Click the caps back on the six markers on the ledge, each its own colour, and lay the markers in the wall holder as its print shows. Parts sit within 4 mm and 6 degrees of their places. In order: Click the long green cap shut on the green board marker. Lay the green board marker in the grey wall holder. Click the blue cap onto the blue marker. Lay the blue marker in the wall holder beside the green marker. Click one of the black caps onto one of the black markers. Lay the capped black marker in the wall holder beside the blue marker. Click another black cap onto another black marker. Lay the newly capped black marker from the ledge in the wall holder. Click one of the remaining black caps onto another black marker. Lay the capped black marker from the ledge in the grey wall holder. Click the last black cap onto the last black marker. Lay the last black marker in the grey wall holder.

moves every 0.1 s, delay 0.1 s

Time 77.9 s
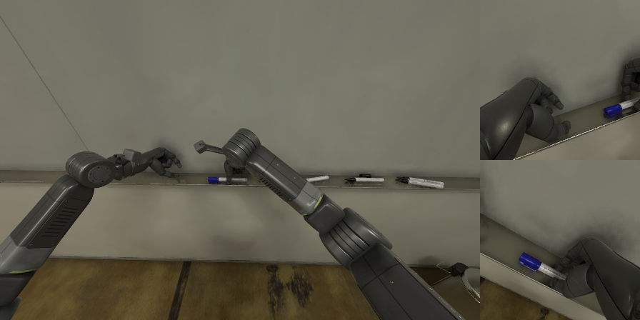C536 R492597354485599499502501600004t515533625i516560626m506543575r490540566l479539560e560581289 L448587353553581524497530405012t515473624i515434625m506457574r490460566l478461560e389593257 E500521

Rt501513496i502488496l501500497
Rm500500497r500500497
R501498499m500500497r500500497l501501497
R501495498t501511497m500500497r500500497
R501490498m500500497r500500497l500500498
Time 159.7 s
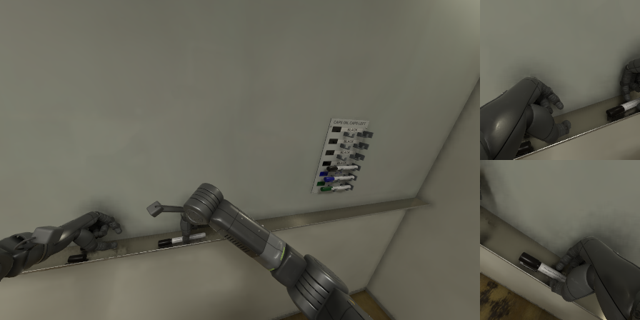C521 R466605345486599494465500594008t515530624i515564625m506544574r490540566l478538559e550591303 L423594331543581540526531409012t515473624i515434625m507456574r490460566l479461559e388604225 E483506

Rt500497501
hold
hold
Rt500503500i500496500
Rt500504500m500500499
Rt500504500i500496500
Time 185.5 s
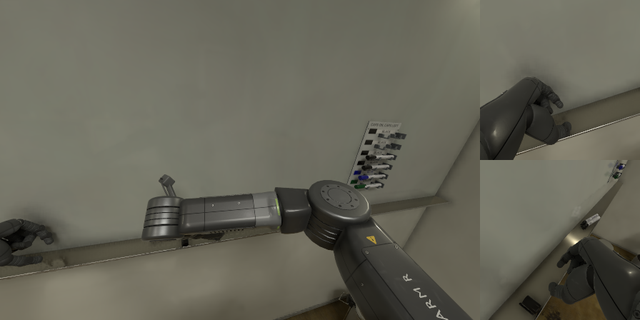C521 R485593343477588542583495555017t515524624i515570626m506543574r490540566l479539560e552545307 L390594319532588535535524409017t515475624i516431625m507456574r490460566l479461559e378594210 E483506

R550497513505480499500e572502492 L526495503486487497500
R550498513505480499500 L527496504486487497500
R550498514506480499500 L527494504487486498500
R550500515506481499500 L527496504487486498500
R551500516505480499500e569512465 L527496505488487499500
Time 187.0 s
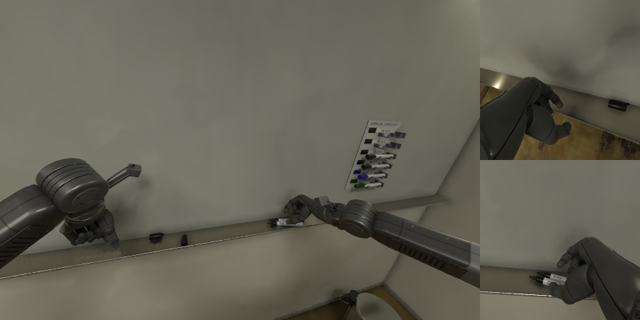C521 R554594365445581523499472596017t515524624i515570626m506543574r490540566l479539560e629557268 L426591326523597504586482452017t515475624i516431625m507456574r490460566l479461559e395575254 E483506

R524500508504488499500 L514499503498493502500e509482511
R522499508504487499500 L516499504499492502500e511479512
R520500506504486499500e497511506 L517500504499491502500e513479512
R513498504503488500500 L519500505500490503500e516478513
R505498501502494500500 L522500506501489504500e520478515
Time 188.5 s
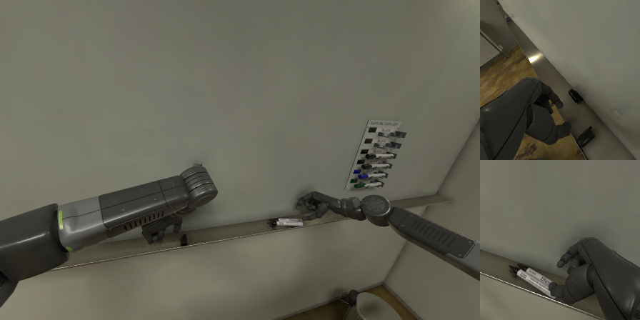C521 R568594370442580515475464590017t515524624i515570626m506543574r490540566l479539560e629561268 L457594337499597523600499509017t515475624i516431625m507456574r490460566l479461559e428550273 E483506

L521503507511489502500
L517502506512494502500
L510502503509498502500
L504500500
hold
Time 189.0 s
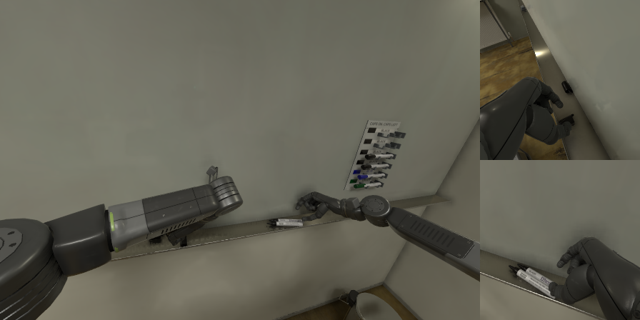C521 R568595370442580515475464590017t515524624i515570626m506543574r490540566l479539560e628561268 L466595342490591539597500524017t515475624i516431625m507456574r490460566l479461559e439550275 E483506

hold
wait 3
R498498498 L498499499
hold
hold
R499498499 L499499498
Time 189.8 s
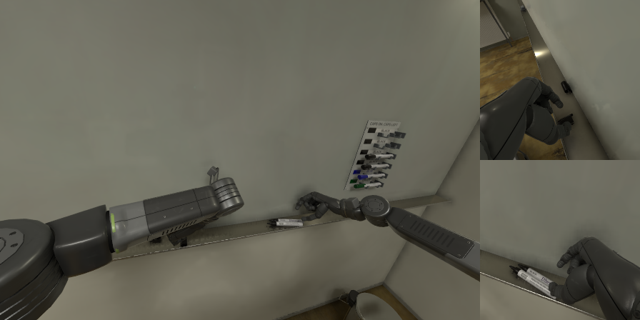C521 R567595370442580515475464590017t515524624i515570626m506543574r490540566l479539560e628561268 L466595342490591540597500524017t515475624i516431625m507456574r490460566l479461559e439550275 E483506

hold
hold
L500503499500498500500
L500508499500497500500
L501513499501496500500
L501513499501496500500
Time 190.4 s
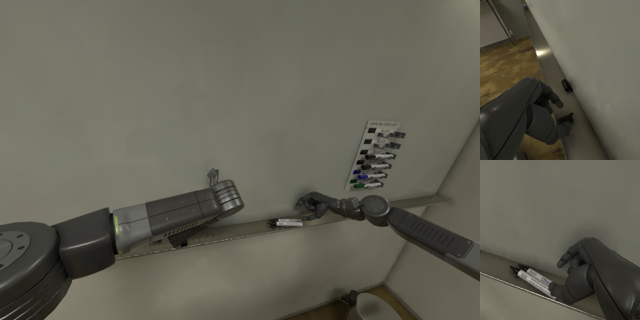C521 R567595370442580515475464590017t515524624i515570626m506543574r490540566l479539560e628561268 L466598342489591540596500526017t515475624i516431625m507456574r490460566l479461559e440551276 E483506

L501512499500496500500
L500510499
L500508499
L499507498
L499505498
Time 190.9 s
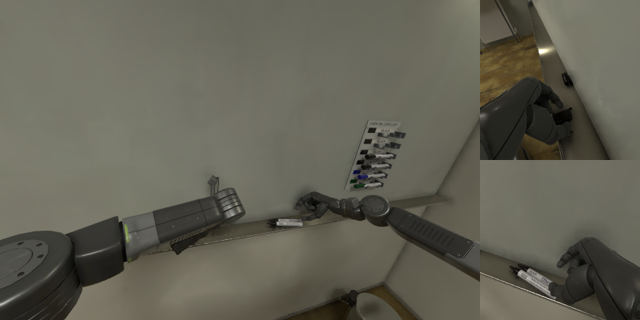C521 R567595370442580515475464590017t515524624i515570626m506543574r490540566l479539560e628561268 L467604342487591539595500531017t515475624i516431625m507456574r490460566l479461559e442556276 E483506

hold
hold
Lt500498501i500501501
Lt500496501i500503501
Li500504500
L499500499t500494500i500506500
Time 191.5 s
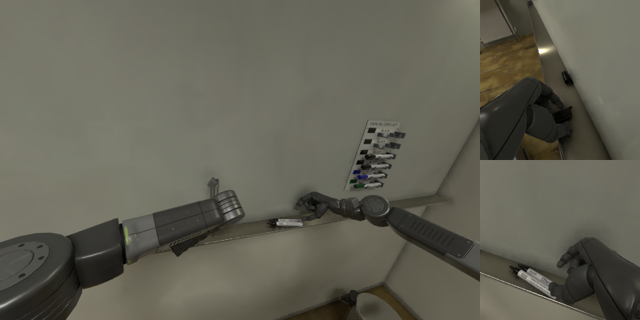C521 R567595370441580515475464590017t515524624i515570626m506543574r490540566l479539560e628561268 L467605342487591539595500530014t515474625i516433626m507456574r490460566l479461559e442556276 E483506

Lt499494500i500506500
Lt499494500i500505500
Lt499494500i500507500
Lt499496499i500504499
Lt499492497i501508497m500500498r500500499l500500499
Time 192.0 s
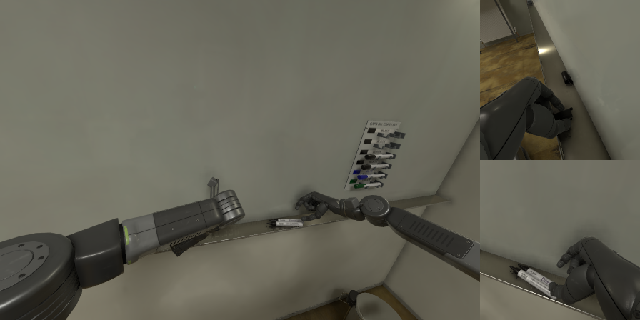C521 R567595370442580515475464590017t515524624i515570626m506543574r490540566l479539560e628561269 L467604342487591540595500531006t516469626i515439627m507456574r490460566l479461559e442556277 E483506

Lt500491497m500500497r500500497l500500498
Lt500489497i501509498m500500497l500500497
L500497498t500488497i501510498m500500497r500500497
L500493498t500488497i502511497m500500497r500500497l501500497
L500487498t500487496i502513495m500500497r500500497
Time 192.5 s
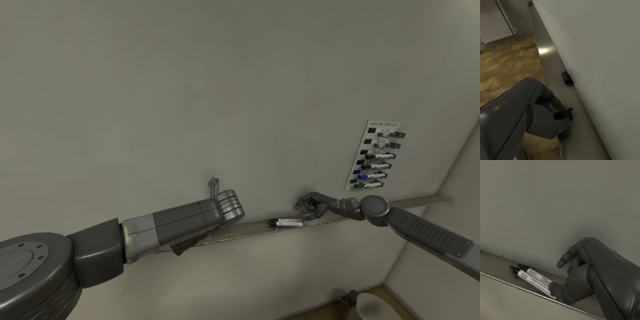C521 R567595370442580515475464590017t515524624i515570626m506543574r490540566l479539560e628561268 L467604342487591539595500531004t515467625i515439626m507456570r490460563l479461556e442556276 E483506

L499484498501502500500t501491497i502511496m500500497r500500497l501499498e499489499
L499488497501508500500t501493498i501507498m500500497l500499498e491489498
L498493497502515501500r500499499l500499499e483491497
L498496498502518502500
L498496499502519502500r500499500
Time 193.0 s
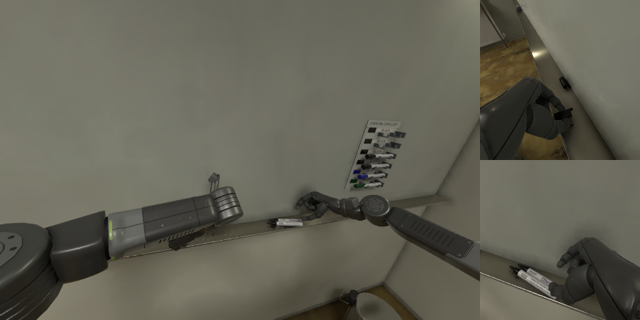C521 R567594370442580515475464590017t515524624i515570626m506543574r490540566l479539560e628561268 L467599341492590543599501517005t515468625i515440626m507456566r490459559l479460553e437552275 E483506

L498496499501519502500
L497496498502519502500
L497496498502519502500
L497496498502519502500e479493492
L497496499502519502500e481492492
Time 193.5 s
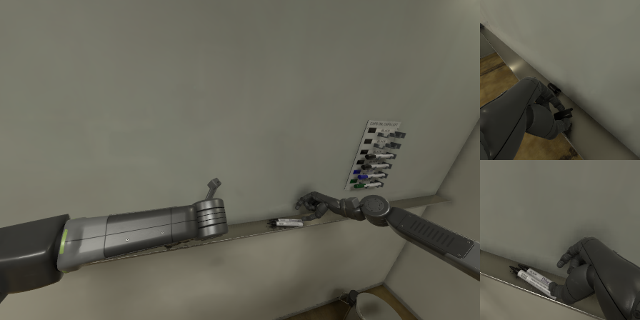C521 R567594370441580515475464590017t515524624i515570626m506543574r490540566l479539560e628561268 L466598341503589546599505484005t515468625i515440626m507456566r490459559l479460554e426549272 E483506

L497496499502519502500
L497497499501519502500
L496496499502519502500
L496496499502519502500
L496496498502519502500
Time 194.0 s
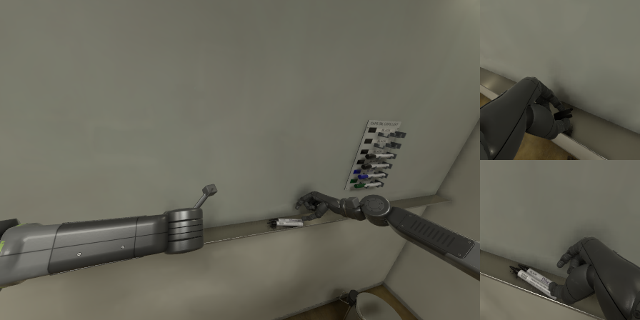C521 R567594370441580515475464590017t515524624i515570626m506543574r490540566l479539560e628561268 L465596341515588546588509453005t515468625i515440626m507456566r490459559l479460554e415546267 E483506

L496497498502518501500e479498487
L496498499502519502500
L495498499502519502500
L495497499502519502500
L495498499502519501500
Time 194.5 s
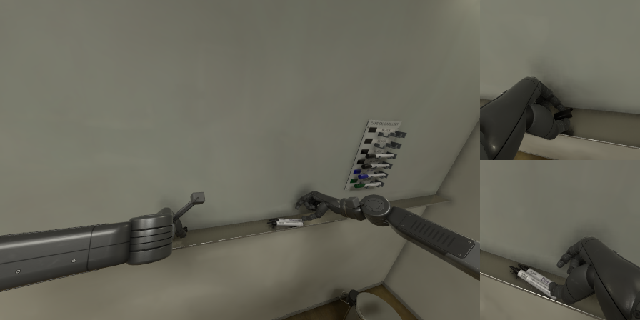C521 R568594370441580515475464590017t515524624i515570626m506543574r490540566l479539560e629561268 L464595341526587541567514427005t515468625i515440626m507456566r490459559l479460554e404546260 E483506

L496498499502519502500
L496499499502519502500e485499486
L496499499502519502500e487498487
L496498499501519501500t501492498e488500488
L496499499501517501500t501493499m500500501
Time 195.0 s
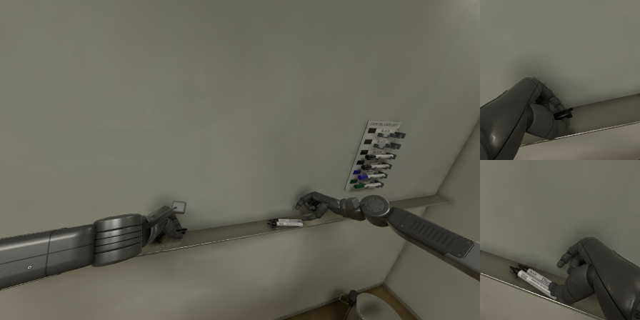C521 R568594370441580515475464590017t515524624i515570626m506543574r490540566l479539560e629561268 L463595341536587533539518410005t515468625i515440626m507456566r490459559l479460554e395547253 E483506

L497498500501510501500
hold
hold
hold
R498498498499500500500i500498499
R492499497494499498500t500504500i500494499
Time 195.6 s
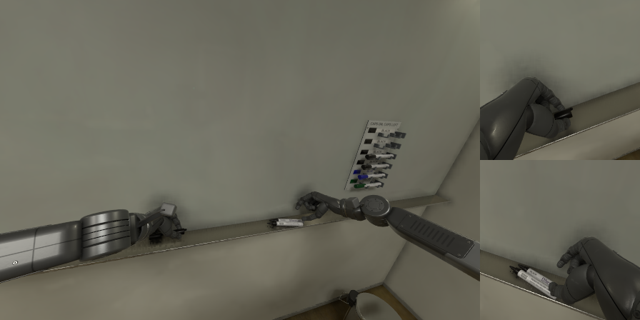C521 R568594370441580515475464590017t515524624i515570626m506543574r490540566l479539560e629561268 L462595341539587529527519406005t516468625i515440626m507456567r490459559l479460554e392547250 E483506

R485500495488499496500i500495500
R478502493484500495500t500504500
R477504492483501495500t500503499i500498499l500500499
R480506493483500495500t500501500i500499500l501500500
R485506495485500495500t500502500i500497500
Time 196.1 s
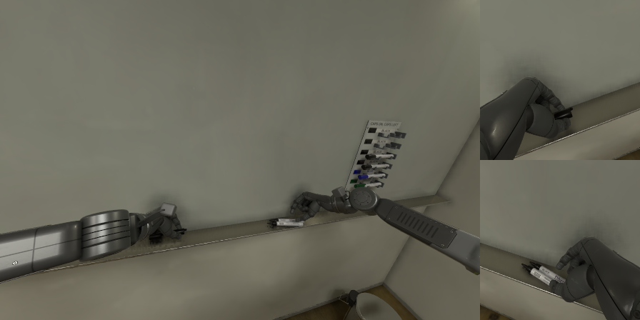C521 R560596367446584498473485595010t515529624i515565625m506543574r490540566l479539560e625558274 L462595341539587529528519406005t516468625i515440626m507456567r490459559l479460554e392547250 E483506

R491507497490500497500t501505499i501493499m500500498r500500498l500501498
R496508498t500500501i499500500m501500500r500501500l500501500
R499508498i499502500m500500501r500500501
R499506499t499497501r500500501l500500501
R499503501502500500500t500499500
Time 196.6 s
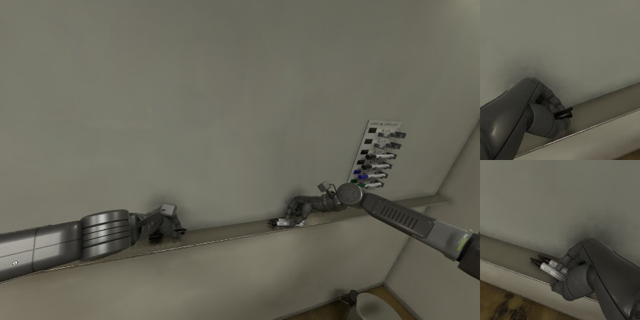C521 R557600366449585486473500596008t515530624i515563625m506543574r490541566l479540559e621556278 L462595341539587529528519406005t516468625i515440626m507456567r490459559l479460554e392547250 E483506

R498501503504500501500
R498499504505500501500
R498499504505500501500
R498499504505500501500
R498499503504500501500
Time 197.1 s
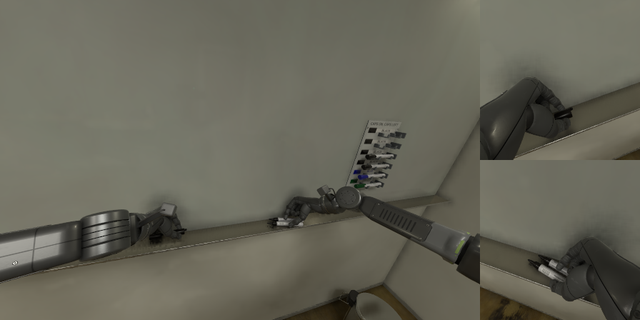C521 R556602368448585491473494596009t515530625i515563625m506543575r490540566l478540559e621558279 L462595341539587529528519406005t516468625i515440626m507456567r490459559l479460554e392547250 E483506

R499496502503500501500
R499493499500500500500
R501493494495500499500e498493502
R501495490490500497500
R501500493489500497500
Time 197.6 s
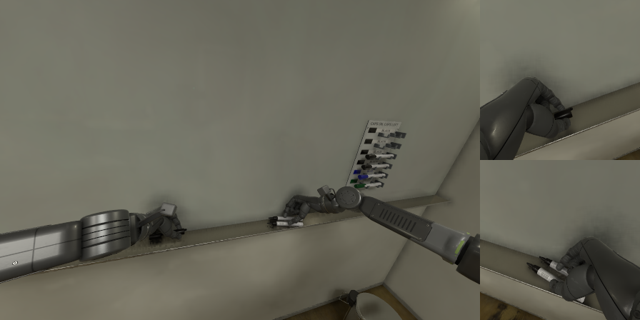C521 R556600368448585491473493596009t515529625i515563625m506543575r490540566l478540559e621557279 L462595341539587529528519406005t516468625i515440626m507456567r490459559l479460554e392547250 E483506

R500503497490500497500
R500505500492500497500
R499504500493500497500
R498502502495500498500
R498500503499500500500
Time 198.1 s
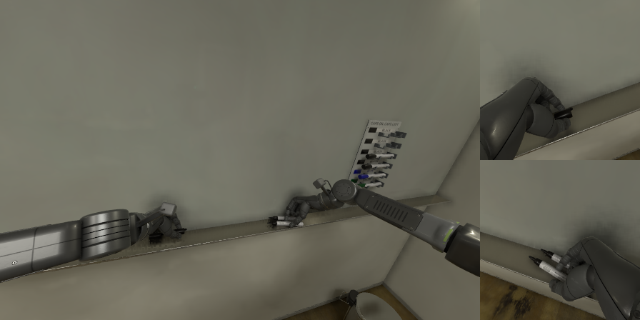C521 R556602367452585478473510596009t515529625i515563625m506543575r490540566l478540559e618555282 L462595341539587529528519406005t516468625i515440626m507456567r490459559l479460554e392547250 E483506

R498498503506500502500i500501500
R499497502511500503500
R499498502509500502500
R499501500504500501500
R499504499
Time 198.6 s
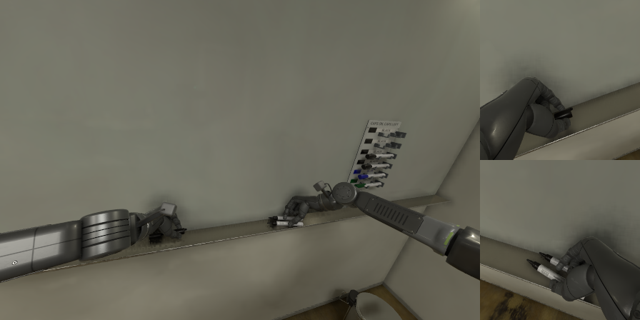C521 R556602369450585485473501596009t515530624i515564625m506543575r490540566l478540559e619556281 L462595341539587529528519406005t516468625i515440626m507456567r490459559l479460554e392547250 E483506

R499506498499500500500
Ri499503501
R499501499
hold
hold
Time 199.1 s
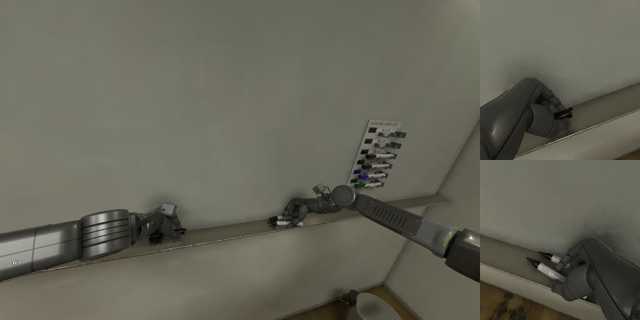C521 R556604369450585485473501596009t515530624i515563625m506543575r490540566l478540559e619557281 L462595341539587529528519406005t516468625i515440626m507456567r490459559l479460554e392547250 E483506

hold
Ri499502501
Rt500505500i500496500
Ri501495500
Rt500505500i501493500
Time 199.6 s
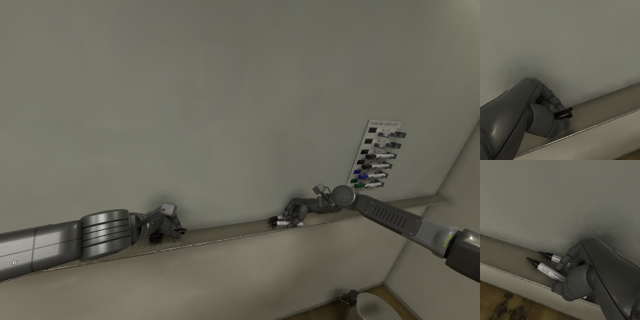C521 R556604369450585485473501596008t515530624i515564626m506543575r490540566l478540559e619557281 L462595341539587529528519406005t516468625i515440626m507456567r490459559l479460554e392547250 E483506

Rt500501500i500498500
Rt500505498i500495498m500500499r500500499
Rt500510497i501491496m500500497r500500497l501500498
Rt500509497i501492497
Rt500505499i500496499m500500497r500500497l501500497
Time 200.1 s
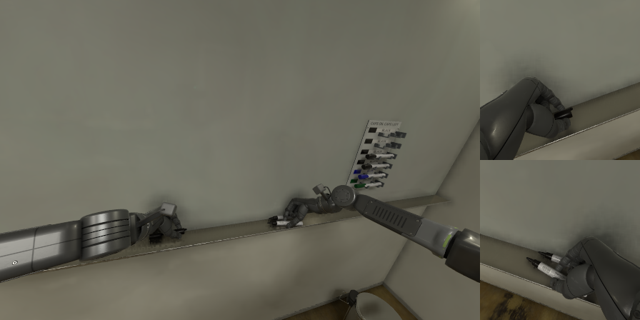C521 R556605368450585485473501596003t515533624i516560625m506544574r490540565l479540559e619557281 L462595341539587529528519406005t516468625i515440626m507456567r490459559l479460554e392547250 E483506

R500497499i501496499m500500497r500500497
R500495498m500500497l500500498 Lt502493498
R500490498m500500497r500501498l500500498
R500485498
R500482497504500501500
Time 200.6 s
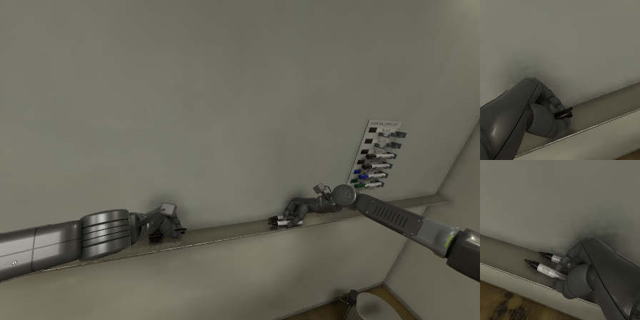C521 R556603368450585484473502596003t515533624i516560626m506544569r490540561l479540555e619557281 L462595341539587529528519406005t517468625i515440626m507456567r490459559l479460554e392547250 E483506

R500484496511500503500
R501486495517500505500
R502487495519500505500t502505499m500500499r500501499l500501499
R502489496515500504500 Lt499493498
R500494497508500502500
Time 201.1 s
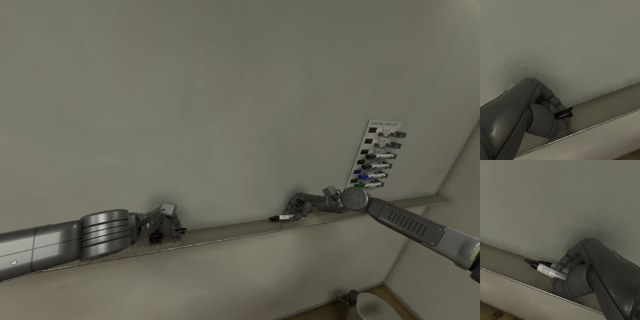C521 R556596368445584501473481595003t515533624i516560626m506544568r490541560l479540554e625558274 L462595341539587529528519406005t517468625i515440626m507456567r490459559l479460554e392547250 E483506

hold
hold
hold
R487496494497500500500e497493504 L510498500499500499500
R474494489495500499500e493489509 L520496502497500499500
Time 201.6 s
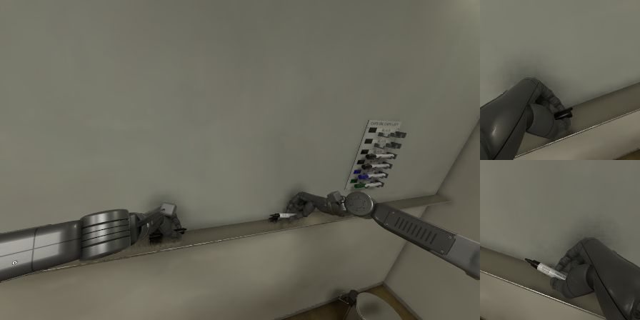C521 R556595367444583507474474593004t515533625i516560626m506544567r490542560l478541554e626559272 L462595341539587529528519406005t516468625i515440626m507456567r490459559l479460554e392547250 E483506

R461494486494499498500t501506498e489487514 L529497506496501499500
R457498485494500498500t501505498 L532499509495500499500
R452501486494500498500 L535502510495500498500
R452502487494500498500 L534502511496500498500e530499522
R451505488494500498500 L533505511496500499500e531500521
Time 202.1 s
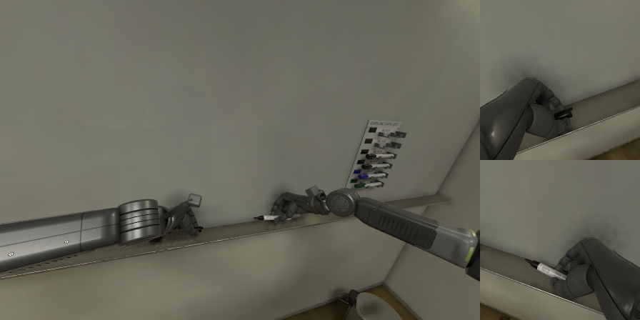C521 R539594361446584499473484595003t515534624i516560626m506544567r490542560l478541554e621553278 L476595344541589523528512405005t516468625i515440626m507456567r490459559l479460554e402546259 E483506

R452507490494500498500 L532507512496500499500e532503520
R461511494494500498500 L525510511496500499500e527507517
R470512497494500498500 L518510509496500498500
R484514498 L509512505
R493511499 L503510501
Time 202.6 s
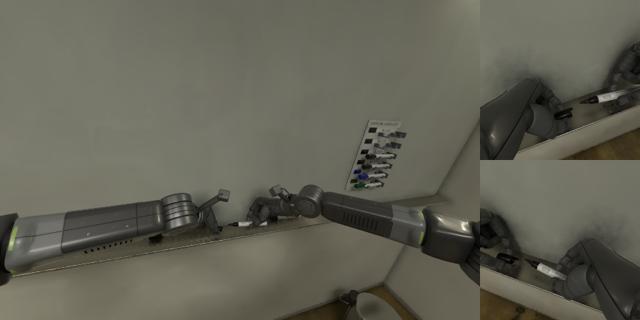C521 R518599357449585489472496596003t516534624i516560626m506544567r490542560l478541554e609548289 L491600350543589516528504404005t516468625i515440626m507456567r490459559l479460554e416547268 E483506

R500508499 L499509499
R500506499 L499506498
R500503499 L499502499
hold
hold
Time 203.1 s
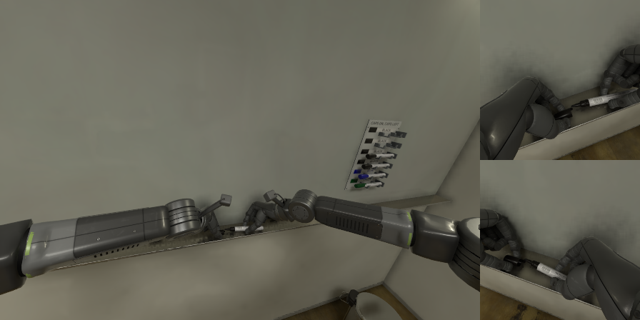C521 R516604357449585488472497596003t516534624i516560626m506544567r490542560l478541554e608550290 L492604350543589515528503404005t516468625i515440626m507456567r490459559l479460554e417550268 E483506

hold
R499498499499496500500 L499499499
R498498499499492500500 L499499500500501500500
R498498499500490500500
R498498500501490500500 L500498500500502500500
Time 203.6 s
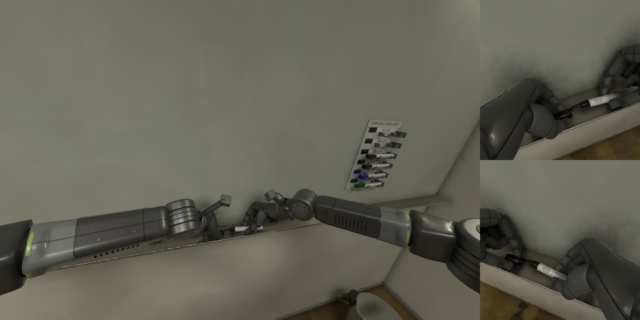C521 R516604357450585485468498595003t516534624i516560626m506544567r490542560l478541554e608551291 L492604351543589515527503404005t516468625i515440626m507456567r490459559l479460554e417550269 E483506

R496498500500493500500t502506499i500494498m500500499r500500499 L502499501
R493498500t502508498i500493498m500500498r500500498l500500499 L504499501
R490498499t502509497i501492497m500500497r500501498l500501498 L506500501
R490498499t502510497i502491497r500501498 L506499501
R490498499t502511497i502489497m500501498e491497506 L506499502
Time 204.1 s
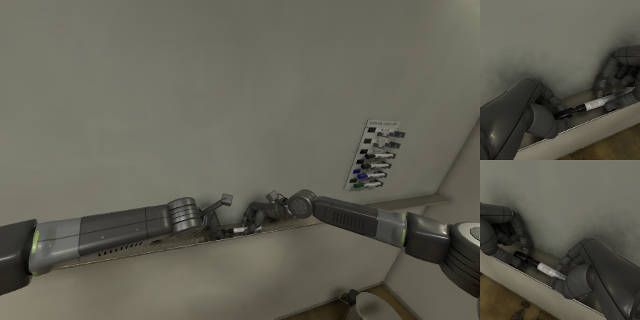C521 R515604357450585483460495592003t516534624i516560625m506544566r490542558l478541553e607553292 L493604352543589514526503403005t516468625i515440626m507456567r490459559l479460554e418551270 E483506

R491498499m500501498r499501498l500500499e492496505 L506499501
Rt501510497i501489496
R495498501
hold
hold
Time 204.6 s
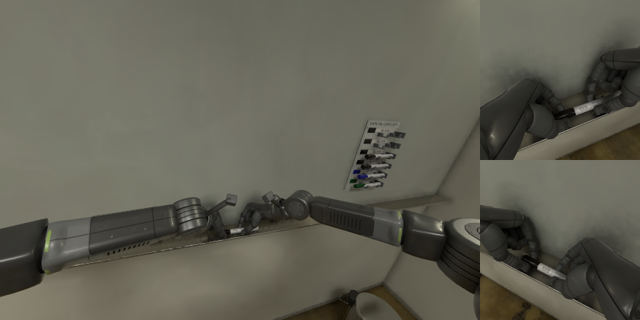C521 R512604356450585483461495592003t516534624i516559625m506545563r490543556l478541551e605552293 L495604352543589514526503403005t516468625i515439626m507456567r490459559l479460554e420551271 E483506

R497497501t501508498i501492498 L500498500t500495499i501506499
Rt500503499i500497499 Lt500498500i500502500
R497496500500497499500t500499500i500501500 L500497499502500501500t500501500i500499500
R498495499502498499500t500499500i500501500 L500497497504500501500
R499494497504502500500t501498500i500502500 L500496494505499501500t501502499i500498499
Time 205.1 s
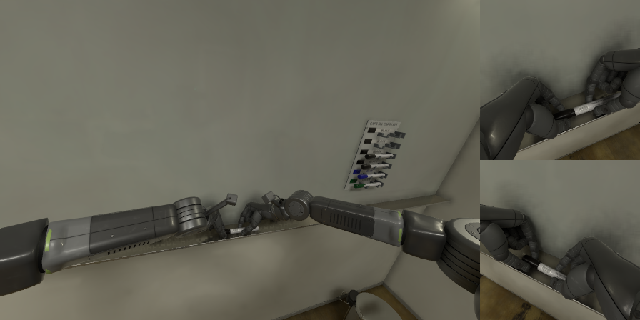C521 R512604356450585484461494592005t515533624i515560625m506545563r490543556l478541551e606552293 L496604352543589515526504403006t515469625i515439626m507456567r490459559l479460554e420551271 E483506

R501494494504506500500t501498500i500502500 L500496492505499501500t501502500i500498500e498495498
R502494491504509501500t500494500i499506500m500500502r500499501l500499501 L501495491505499502500t500505500i499494500m500500501r500500501l500500501
R503494490504509501500t499489500i499511500r500499502l500500503 L501494491505499502500t499510500i499490500m500500502r500500502l500500503
R503495489505506499500t499485500i499515500m500499507r500498506l501499503 L501494490504498504500t499516499i500486499m500499503r500500503
R505494489506503496500t499482500i500517500m500499504r500499504l501499506 L499493489504498506500t499520499i500484499m499499503r499500503l500500503
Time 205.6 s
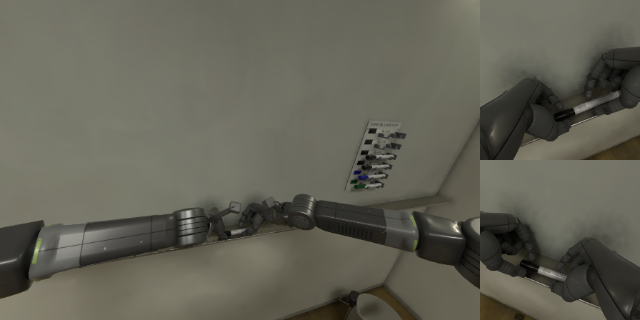C521 R513602355447585496471487595014t516527624i515567625m506545564r490542557l478541552e609549289 L496602350540589523527513405014t516473625i515432626m507456568r490459560l479460555e419549270 E483506

R513494492506502494500t500487500m500499508r500499507 L497494487502499507500t500513500i500488500m499501505r499500503
R523497495505502493500l500500503e513497488 L493498487501499506500t500506500i500493500r500500502l500500502
R532500497504502492500r500499503l500500502 L490501487500499506500r500500502
R536501497503501491500r500500502 L488502486499499506500
R533501496503501491500 L489501487499499506500l500501501
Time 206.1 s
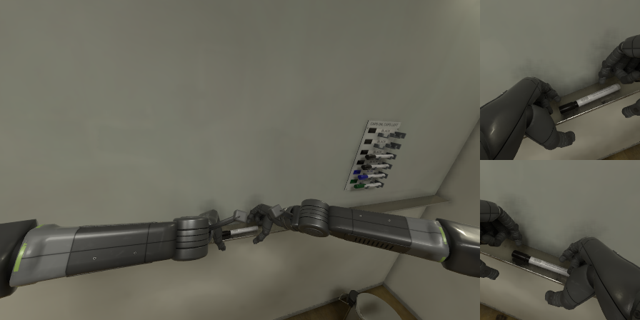C521 R522601352456590506474481595039t515510624i515584625m506544574r490541565l478540558e615548284 L494601344530591527528519406040t515491624i515416625m506457574r490459564l478460558e418546268 E483506

R526500496503501491500r500500501 L491500489499499505500r500501501
R514503497502501494500l501499501 L495502493l501501501e500496499
R505506499 L497506497e502499501
R500508499 L499508499e503503502
R499508499 L500507500
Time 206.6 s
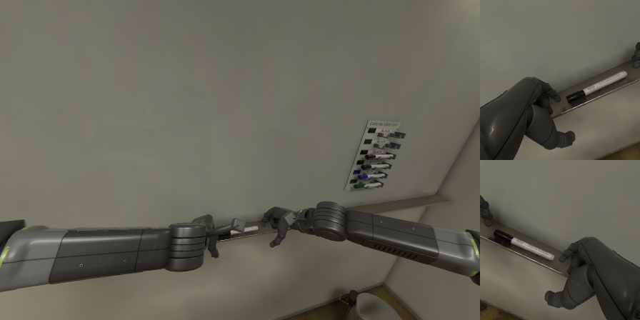C521 R534603351466594510473480594040t515509624i515584625m506544574r490540566l479539560e621550278 L490603340524593526527520406040t515491624i515416625m506457574r490460566l479461560e417543267 E483506

R499503499 L500503499
hold
hold
hold
R495499501 L504498498500501501500
R491499503 L509498497
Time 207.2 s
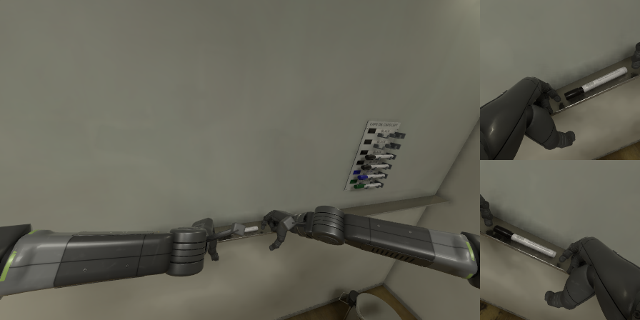C521 R534605351466594510473480594040t515509624i515584625m506544574r490540566l479539560e620551279 L490606340524593526528519406040t515491624i515416625m506457574r490460566l479461560e417545268 E483506

R490499501 L511498498
R491499499 L509499501
R493499501 L504499505501500500500
R494498506 L499499509
R494498509 L498499512
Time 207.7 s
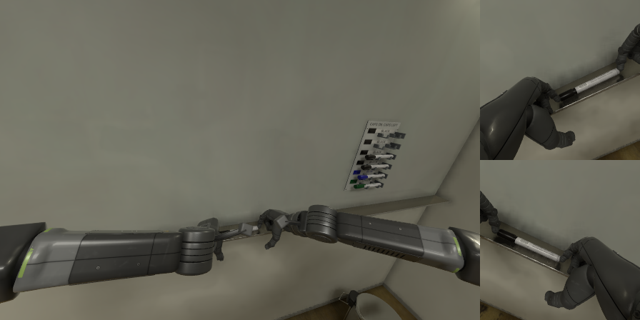C521 R530606353467594510473480594040t515509624i514584625m506544574r490540566l479539560e617550282 L493605341523594526527520406040t515491624i514416625m506457574r490460566l479461560e420545269 E483506

R494498510 L498499512
R494498510i502500500e491495508 L498499512i502500500
R494498509e492495507 L499499511
R492498504e492497507 L503499508e508500503
R490499498e493499506 L507498504
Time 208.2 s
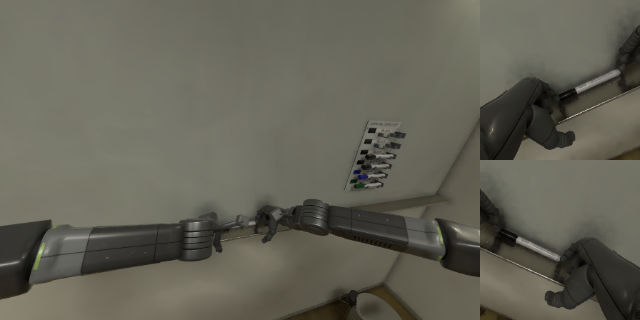C521 R528605358467594510474480594040t515509624i514585625m506544574r490540566l479539560e614548285 L492605347523594527527520406040t515491624i514415625m506457574r490460566l479461560e421547270 E483506

R488498495i503499501e494498505 L511498502i503500501
R486499494i505498501 L513499501
R485498494 L514499501i505498501
R485498494i506495501 L514499501500504499500i505497501
Ri507494501 L514499500i506496501
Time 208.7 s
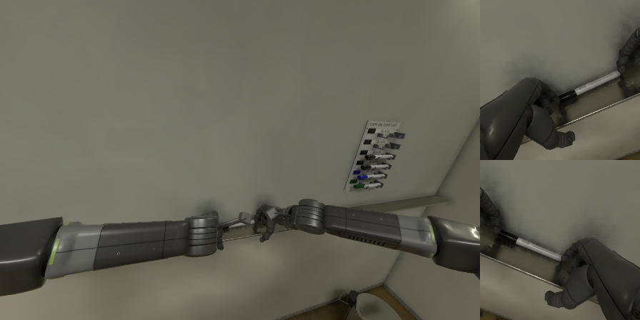C521 R527606359468594511477481595042t515509624i512587625m506544574r490540566l479539560e612548287 L492605349521594527530521407039t515491624i513419625m506457574r490460566l479461560e424546272 E483506

Li506495501
R490498493i508493501 L510499498i507495501
R495498493 L506499495i507494501
R499499493i508492501 L502499494i508495501
R502499495i508493501 L499499493i508496501
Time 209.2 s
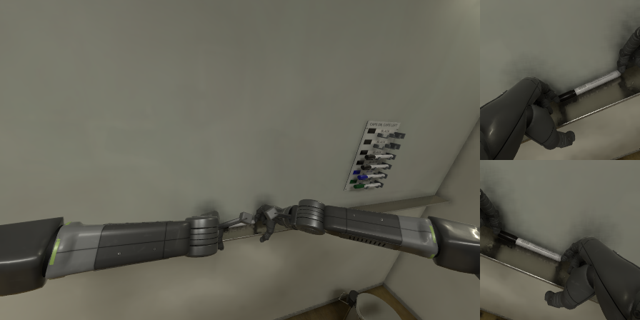C521 R527606359467594511477480595041t515509624i513586625m506544574r490540566l479539560e613548286 L492605349521594527530520407040t515491624i513416625m506457574r490460566l479461560e424546271 E483506

R503498496 L497498494i507498500
R503498497 L497498495
R503498498i504499500 L496498496i504501500
R504499499i501501500 L495499496i502502500
Ri500502500 Li500502500
